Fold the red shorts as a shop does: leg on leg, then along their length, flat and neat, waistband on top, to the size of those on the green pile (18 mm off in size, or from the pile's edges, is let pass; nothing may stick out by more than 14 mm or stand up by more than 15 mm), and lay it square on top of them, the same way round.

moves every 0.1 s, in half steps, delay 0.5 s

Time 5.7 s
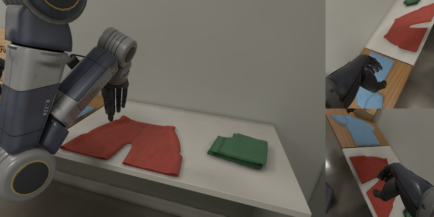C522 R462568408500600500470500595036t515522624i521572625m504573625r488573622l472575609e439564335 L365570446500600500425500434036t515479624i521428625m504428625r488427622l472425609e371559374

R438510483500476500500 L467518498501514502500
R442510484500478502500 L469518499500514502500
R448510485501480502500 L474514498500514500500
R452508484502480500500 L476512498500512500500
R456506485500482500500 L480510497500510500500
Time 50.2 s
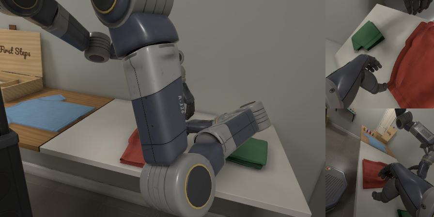C522 R522592403475596514430472566051t515514624i521580625m504579625r487580622l472582609e507559324 L521592473474596511416472547050t515486624i521421626m504420626r487420622l473418609e438528468

R486476499492516490500e526474467 L491478496495508488500
R485478501494514492500e514486483 L491478496496506493500
R485480501495512495500e511492490 L489480495496506493500
R485480501497510495500e512492493 L490484498495504495500
R488482499497506495500e514490491 L493486496497504495500
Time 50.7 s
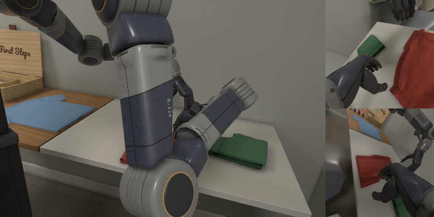C522 R522584403492599507446490583051t515514624i521580625m504579625r487580622l472582609e502557318 L520586471491599505420490559050t515486624i521421626m504420626r487420622l473418609e431532470

R492490498e511494497 L495490497
Re504498499
hold
hold
R491500502500516500500t500504500i500496500m500496500r500496500l500495500e508488483 L491500504500496500500t500496500i500504500m500505500r500504500l500503500
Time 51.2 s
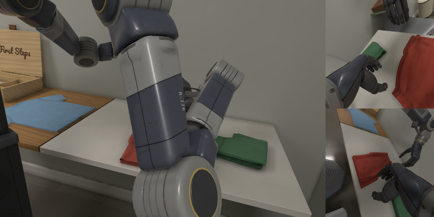C522 R519579403499600502457498590051t515514624i521580625m504579625r487580622l472582609e507553313 L519581470499600500423499564050t515486624i521421626m504420626r487420622l473418609e427533471

R484500506500530500500t500505500m500495500r500495500l500494500e523468466 L484500508500494500500t500489500i500511500m500511500r500511500l500511500
R477500509500536500500t500505500i500495500m500495500r500495500l500494500e527462465 L479500511500494500500t500490499i500505499m500503499r500506500l500506500
R477500509500536500500t500504500i500496500m500496500r500496500e522470477 L479498511500494500500t500499500i500503500m500503500l500501500
R477500509500536500500i500499500m500499500e513482487 L479502511500492500500t500497500i500503500m500504500r500503500l500503500
R477500509500536500500t501513498i500494499m500497499e507492496 L478502513500492500500t501489498i500508499m500505499
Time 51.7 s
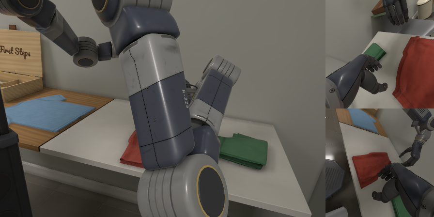C522 R518578403500600501459499591051t515514624i521580625m504579625r487580622l472582609e508552312 L518580470500600500424500565050t515486624i521421626m504420626r487420622l473418609e426533471

R477502511500536500500t500503500i500499500m500499500e501502502 L478502513500494500500t500498500i500503500m500503500l500502500
R477502511500534500500t501510498i500494499m500496499e498510510 L479502511500494500500t500493498i500505499m500503499l500501500
R477502509500534500500t499495501i500501501m500501501e494516515 L477504511500492500500t499504501i500498501m500500501
R479504509500536498500e495518519 L479506511500492500500
R479506509500536498500e498520524 L479506511500494500500
